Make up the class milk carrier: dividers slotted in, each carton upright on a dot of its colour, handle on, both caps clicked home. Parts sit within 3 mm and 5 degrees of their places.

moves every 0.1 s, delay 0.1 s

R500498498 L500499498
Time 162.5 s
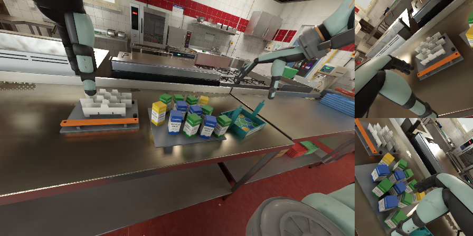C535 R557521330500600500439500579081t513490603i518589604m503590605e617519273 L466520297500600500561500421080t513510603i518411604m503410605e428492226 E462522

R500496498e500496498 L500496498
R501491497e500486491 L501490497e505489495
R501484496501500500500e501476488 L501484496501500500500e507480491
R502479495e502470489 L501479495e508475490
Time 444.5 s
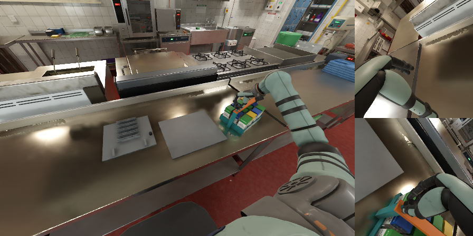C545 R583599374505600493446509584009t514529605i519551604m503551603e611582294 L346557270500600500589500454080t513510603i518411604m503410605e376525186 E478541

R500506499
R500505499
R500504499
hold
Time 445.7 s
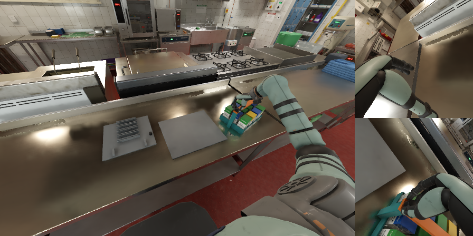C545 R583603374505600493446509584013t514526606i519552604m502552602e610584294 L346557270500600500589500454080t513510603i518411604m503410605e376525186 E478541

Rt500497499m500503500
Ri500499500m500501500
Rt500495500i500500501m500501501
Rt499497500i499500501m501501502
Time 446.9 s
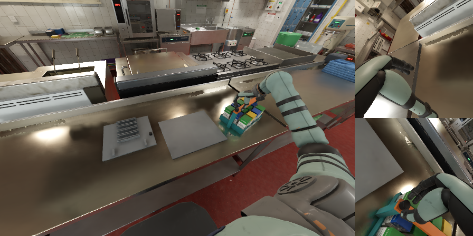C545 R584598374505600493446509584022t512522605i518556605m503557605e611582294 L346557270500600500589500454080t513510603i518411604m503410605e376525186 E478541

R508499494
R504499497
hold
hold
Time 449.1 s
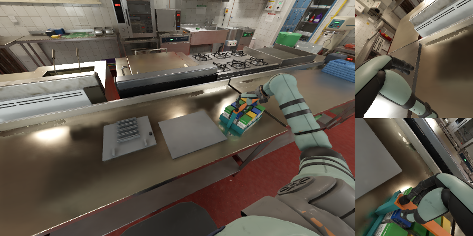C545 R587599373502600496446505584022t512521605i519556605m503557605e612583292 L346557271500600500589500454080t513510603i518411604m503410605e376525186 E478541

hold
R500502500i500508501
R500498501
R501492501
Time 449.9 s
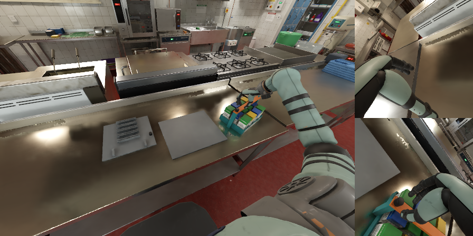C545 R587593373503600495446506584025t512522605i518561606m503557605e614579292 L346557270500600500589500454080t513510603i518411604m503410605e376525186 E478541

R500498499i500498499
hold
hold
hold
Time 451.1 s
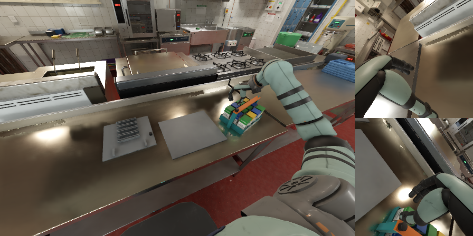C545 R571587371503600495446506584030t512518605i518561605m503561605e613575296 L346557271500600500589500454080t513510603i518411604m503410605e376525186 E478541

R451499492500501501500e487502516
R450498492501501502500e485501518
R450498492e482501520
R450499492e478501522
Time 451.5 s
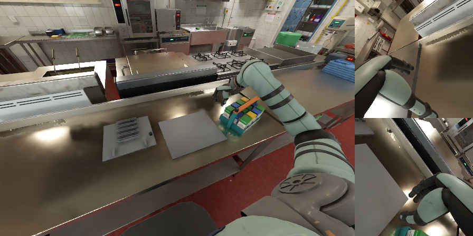C545 R549587367503600496447505585030t512518605i518561605m503561605e608574303 L346557271500600500589500454080t513510603i518411604m503410605e376525186 E478541

R451498492501500501500e475501523
R450498492e472502523
R450499492e468503523
R451498492501500501500e465503521
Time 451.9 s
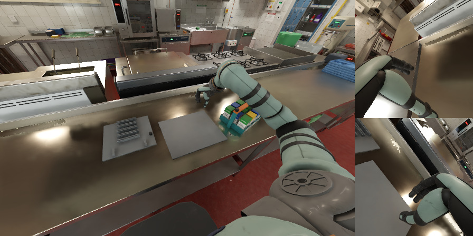C545 R527587364502600497448504585030t512518605i518561605m503561605e597574313 L346557270500600500589500454080t513510603i518411604m503410605e376525186 E478541

R451498492e463502520
R451498492e461501519
R451499492501501502500e460503516
R451499492e458501514
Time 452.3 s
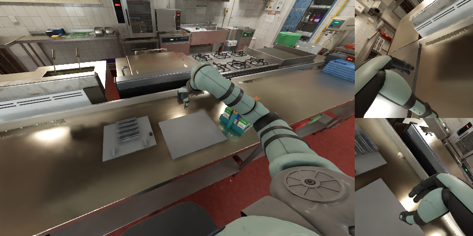C545 R505587361502600498448503585030t512518605i518561605m503561605e580575322 L346558270500600500589500454080t513510603i518411604m503410605e377525186 E478541

R451498491e457499512
R451498491e456499509
R453501492501500501500e456500505
R455505493e459503501
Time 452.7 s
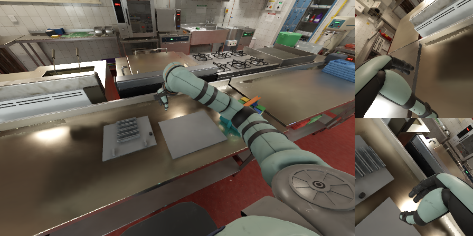C545 R482587357501600498448502586030t512518605i518561605m503561605e561574328 L346557270500600500589500454080t513510603i518411604m503410605e377525186 E478541

R463517494
R473529495501500501500
R486537497
R497540499
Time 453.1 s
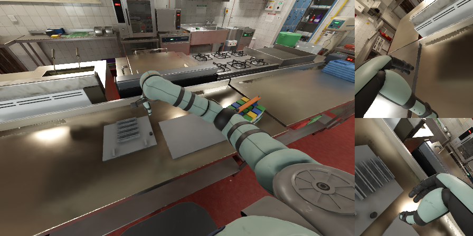C545 R465595354501600500449501586030t512518605i518561605m503561605e546578326 L347557270500600500589500454080t513510603i518411604m503410605e377525186 E478541

R502541500
R502541499
R501541499
R501539499
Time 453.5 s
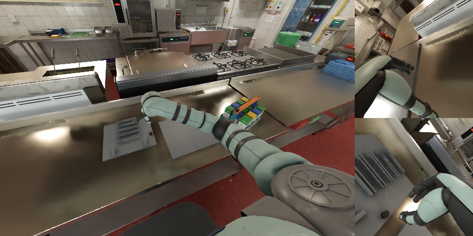C545 R463613354500600500449500586030t512518605i518561605m503561605e547587322 L347557270500600500589500454080t513510603i518411604m503410605e377525186 E478541

R502531499
R502521500
R502510499
R502502499
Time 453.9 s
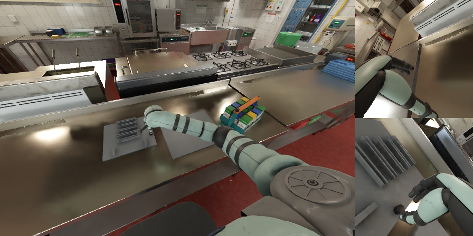C545 R464628354500600500449500586030t512518605i518561605m503561605e548593318 L347557270500600500589500454080t513510603i518411604m503410605e377525186 E478541

hold
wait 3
R502498500
hold
hold
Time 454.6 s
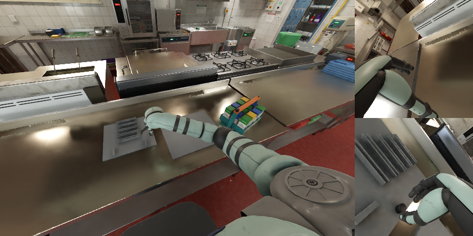C545 R464629354500600500449500586030t512518605i518561605m503561605e549594318 L347557270500600500589500454080t513510603i518411604m503410605e377525186 E478541

hold
R501505500
R501512499500501500500
R501514499
R501513500
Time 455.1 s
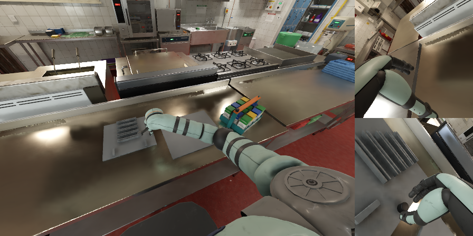C545 R464632354500600500449500586030t512518605i518561605m503561605e549595317 L347557270500600500589500454080t513510603i518411604m503410605e377525186 E478541

R502507499
R502501499
hold
hold
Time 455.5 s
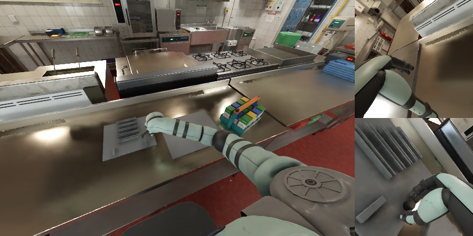C545 R464636354500600500449500586030t512518605i518561605m503561605e549596316 L347557270500600500589500454080t513510603i518411604m503410605e377525186 E478541

Rt500507501i501496501m500496501
Rt501510499i501493499m500492497
Rt501511499i501492498m500492497
Rt502512498i500492498m501492497
Rt502511498i499493499m501494498
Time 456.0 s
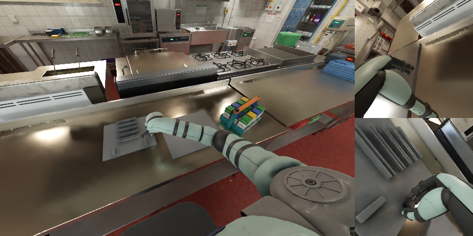C545 R464636354500600500449500586015t513526605i519554604m503554603e549596316 L347557270500600500589500454080t513510603i518411604m503410605e377525186 E478541

Rt501512497i499494499m501493498
Rt500513496i499493498m500493497
hold
Rt498514496
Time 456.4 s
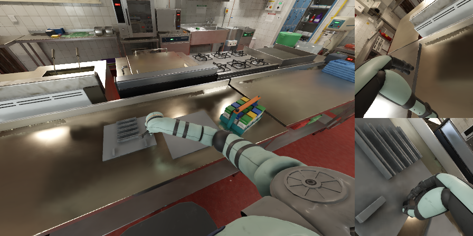C545 R464636354500600500449500586010t514529605i518552604m504551603e549596316 L347557270500600500589500454080t513510603i518411604m503410605e377525186 E478541

hold
hold
hold
R501490499
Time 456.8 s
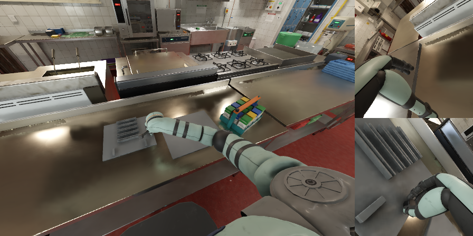C545 R464636354500600500449500586009t513529605i518552604m503551603e549596316 L347557270500600500589500454080t513510603i518411604m503410605e377525186 E478541

R501479499
R501466500e500487509
R501456500e498482511
R501451499e496481511
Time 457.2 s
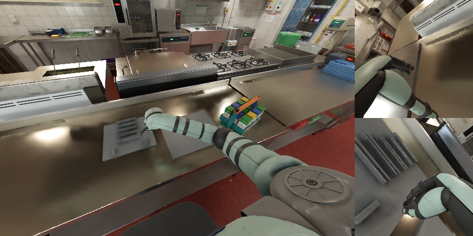C545 R464627354500600500449500586009t513530605i518552604m503551603e549593319 L347557270500600500589500454080t513510603i518411604m503410605e377525186 E478541

R502449499e495479512
R507449501
R514452504
R527464508
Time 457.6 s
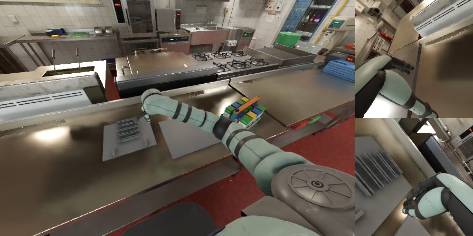C545 R465606354500600500449500586009t512530605i518552604m503551603e548584324 L347557270500600500589500454080t513510603i518411604m503410605e377525186 E478541

R540477511499501500500
R547489513
R550496514499501500500
R550499515499501499500
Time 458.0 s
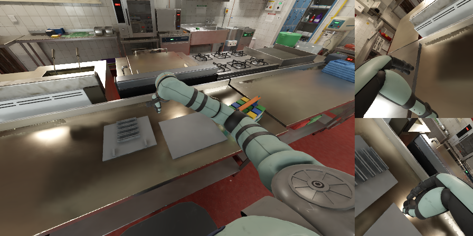C545 R480595359500600499450501587009t512530605i518552604m503551603e560579326 L347557270500600500589500454080t513510603i518411604m503410605e377525186 E478541

R549499515499501499500
R548499514499501499500
R549499514499501499500e533499488
R549499514e531500486
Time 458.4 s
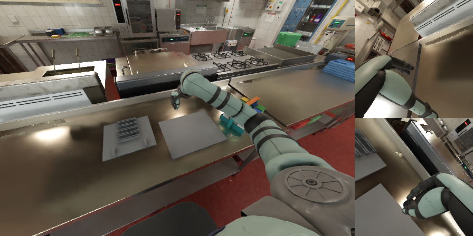C545 R502595366501600498451502587009t512530605i518552604m503551603e578578322 L346557270500600500589500454080t513510603i518411604m503410605e377525186 E478541

R549499514499501499500e529497486
R549499514e527495486
R549499514499501500500e525496485
R549499514499502500500e523496486
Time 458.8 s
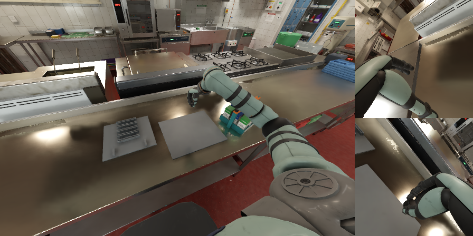C545 R523595373501600497452504588009t512530605i518552604m503551603e591577316 L346557270500600500589500454080t513510603i518411604m503410605e377525186 E478541

R549498514e520495487
R548499514500501499500e517495488
R549499513499501498500e514494490
R549499513e511496492
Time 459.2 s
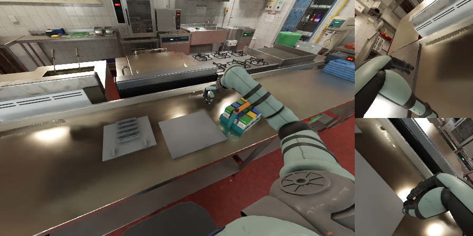C545 R545595380501600495454504589009t512530605i518552604m503551603e601575310 L346557270500600500589500454080t513510603i518411604m503410605e377525186 E478541

R548498514500501499500
R548498514
R548498514499501499500
R548499513
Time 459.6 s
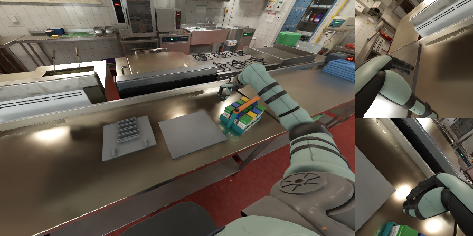C545 R566594387502600494455506589009t512530605i518552604m503551603e606572306 L346557270500600500589500454080t513510603i518411604m503410605e376525186 E478541

R548499513500501499500
R547499513500502499500
R543499512
R533498509
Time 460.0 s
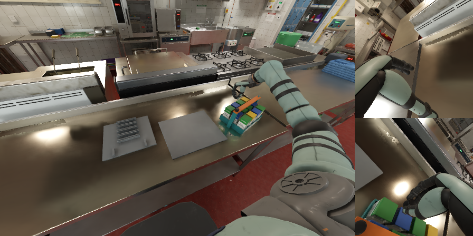C545 R588595393502600493456507590009t512530605i518552604m503551603e606569307 L346557270500600500589500454080t513510603i518411604m503410605e376525186 E478541

R522498506499500499500
R510498503
hold
hold
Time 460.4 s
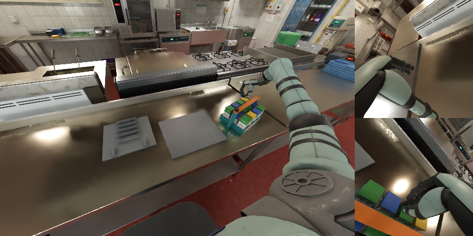C545 R598595397502600492456508590009t512530605i518552604m503551603e603566310 L346557270500600500589500454080t513510603i518411604m503410605e376525186 E478541

hold
hold
hold
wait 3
B500496500
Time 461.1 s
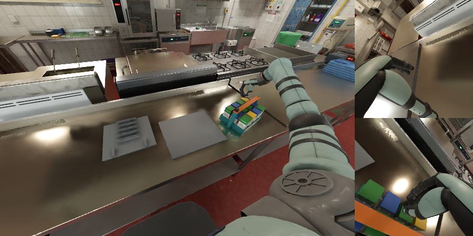C545 R598595397503600492456509590009t512530605i518552604m503551603e603566310 L346557270500600500589500454080t513510603i518411604m503410605e376525186 E478541

B500485500
B500470500
R506503501 B500457500
B500449500
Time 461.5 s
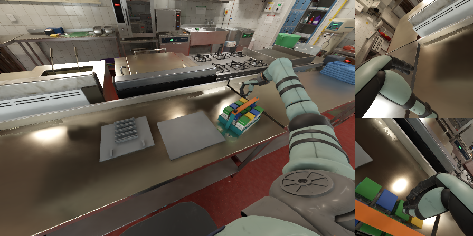C545 R600593397504600492457509590009t512530605i518552604m503551603e606566312 L347558271501600500589499454080t513510603i518411604m503410605e380525187 E478541

B500446500
B500450500
B500460500
B500473500
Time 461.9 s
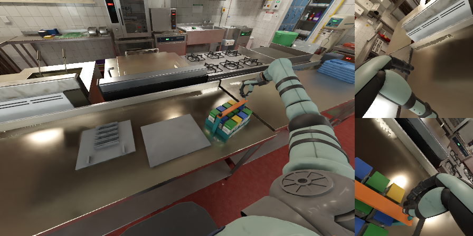C545 R597596397502600492456509590009t512530605i518552604m503551603e601566309 L346556270499600500589501454080t513510603i518411604m503410605e374525185 E478541

B500488500
R494494496
hold
hold
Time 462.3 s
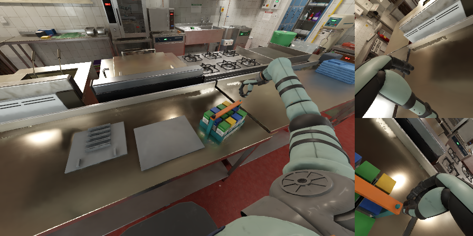C545 R597595397503600492456509590009t512530605i518552604m503551603e602566310 L345557270500600500589500454080t513510603i518411604m503410605e375525185 E478541

hold
hold
hold
hold
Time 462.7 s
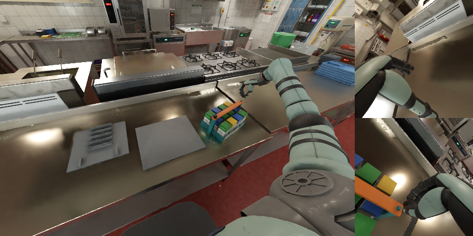C545 R598595397503600492456509590009t512530605i518552604m503551603e603566310 L346557270500600500589500454080t513510603i518411604m503410605e376525186 E478541

hold
hold
R500499498
R501501498
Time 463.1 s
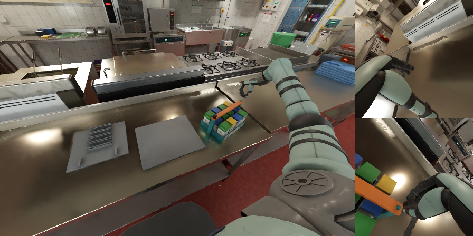C545 R598595397503600492456509590009t512530605i518552604m503551603e603566310 L346557270500600500589500454080t513510603i518411604m503410605e377525186 E478541

R501502499
R501501499
R501501498
R501501498
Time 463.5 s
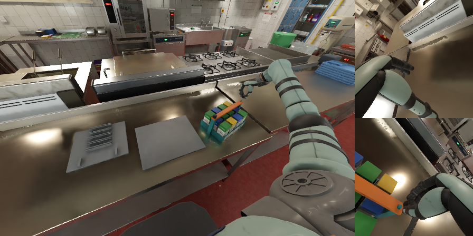C545 R598596397503600492456509590009t512530605i518552604m503551603e603567310 L346557270500600500589500454080t513510603i518411604m503410605e376525186 E478541

R501501498500501499500
R501501498
R501501498
hold
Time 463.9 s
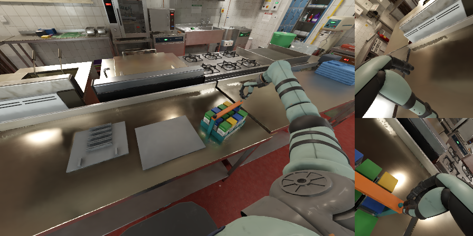C545 R599597396504600492457509590009t512530605i518552604m503551603e604567310 L346557270500600500589500454080t513510603i518411604m503410605e376525186 E478541

R500499499
R500499499
hold
hold
R497502499501500500500
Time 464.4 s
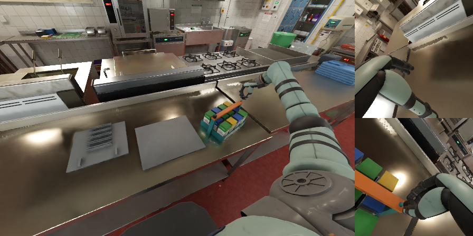C545 R599598396504600492457509590009t512530605i518552604m503551603e604568309 L346557270500600500589500454080t513510603i518411604m503410605e376525186 E478541

R495506499
R497507499
R500506499
R500505499
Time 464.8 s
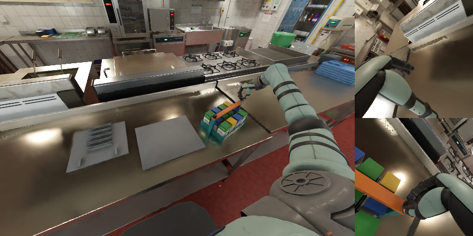C545 R598600396504600493457508590009t512530605i518552604m503551603e604569309 L346557270500600500589500454080t513510603i518411604m503410605e376525186 E478541

R500504499
R500502499
hold
hold
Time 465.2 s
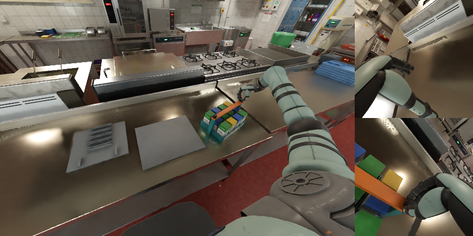C545 R598603397504600493457508590009t512529605i518552604m503551603e603571309 L346557270500600500589500454080t513510603i518411604m503410605e376525186 E478541

Rt500510497i499495499m500495498
Rt500503499i500498499m500498499
Rt500499500i500501500m500501500
Rt500499500m500502500
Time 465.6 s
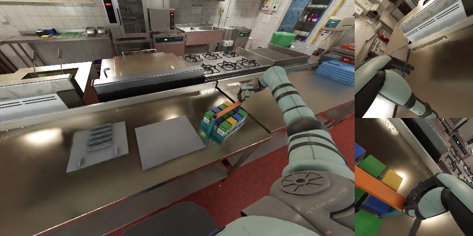C545 R598603397504600493457508590011t512528605i518552604m503551603e603571309 L346557270500600500589500454080t513510603i518411604m503410605e376525186 E478541

Rt500499500i500502500m500502500
Rt500498500i500503500m500503500
Rt500496499i500504500m500503500
hold
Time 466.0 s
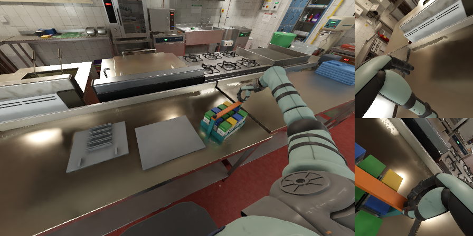C545 R598603397504600493457508590016t512526605i518555604m503554603e603571309 L346557270500600500589500454080t513510603i518411604m503410605e376525186 E478541

Rt500495499m501502501
Rt500497500i500500501m501501502
Ri499499501m501500502
hold
